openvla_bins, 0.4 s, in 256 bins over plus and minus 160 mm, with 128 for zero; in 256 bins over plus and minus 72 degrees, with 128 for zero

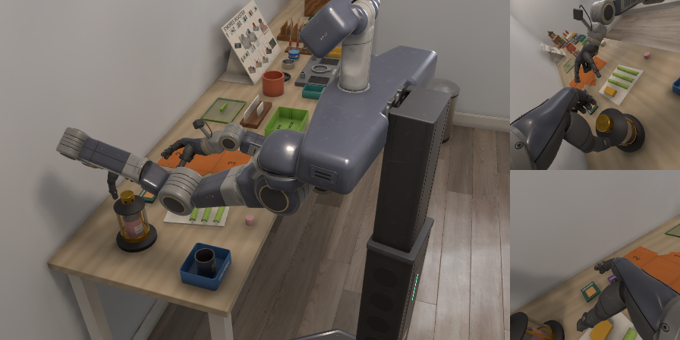R -269 -20 1630, -70 71 11, -41 -52 75, 96, tips 15 -12 123, 24 105 125, 6 107 126, -10 40 66, -21 39 60. L -372 47 1455, 3 80 59, -52 52 -68, 71, tips 17 -5 125, 20 -93 126, 4 -89 126, -12 -87 122, -28 -91 109. Base. Camera 1882, -4 -81 -59

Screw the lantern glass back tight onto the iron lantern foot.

128 128 128 128 128 128 255 128 128 128 128 128 128 128 128 128 128 128 128 128 128 128 140 133 94 148 107 118 255 127 135 127 128 124 127 128 120 127 128 116 127 128 122 124 128 128 128
